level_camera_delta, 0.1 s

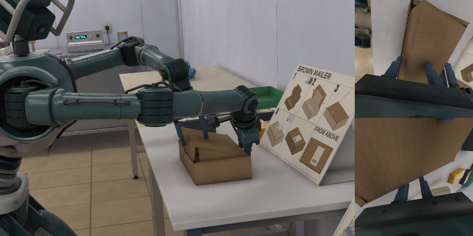R 170 445 1426, 5 84 55, -25 -52 82, 28. L 23 401 1431, 20 98 4, 96 -20 18, 59. Base. Camera 1302, -2 23 97, 100 7 0

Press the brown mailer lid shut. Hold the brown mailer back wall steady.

R510491480501500496502 L494509499499501509509 B500500500
